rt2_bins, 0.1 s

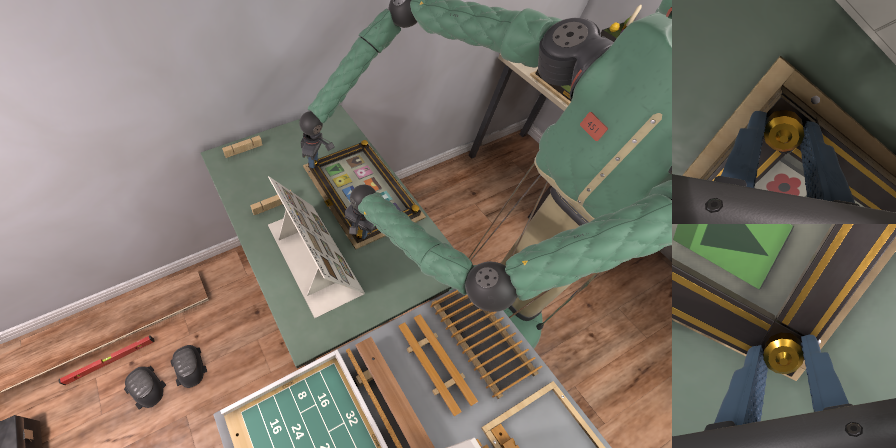R 609 -744 47, 0 0 -100, 73 69 0, 29. L 612 -350 47, 0 0 -100, 45 -89 0, 29. Base. Camera 1063 297 1267, -27 -49 -83, -88 47 1

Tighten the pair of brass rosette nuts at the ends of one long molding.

0 128 128 128 128 128 128 157 128 128 128 128 128 128 158 128 128 128
